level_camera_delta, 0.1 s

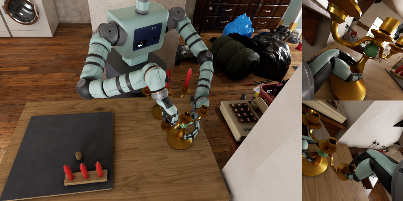R 114 601 486, 0 100 -5, 67 -4 -74, 14, tips 10 21 104, 14 57 106, 5 38 58. L 204 737 532, -85 26 -47, -48 -1 87, 31, tips 13 -15 105, 18 -58 105, 4 -60 105. Base. Camera 790, 5 71 71, 100 -7 0

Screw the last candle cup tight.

R500500500500500500499t503499500i498501500m500500499 L499502500500500500485t497480496i499512497m501507498
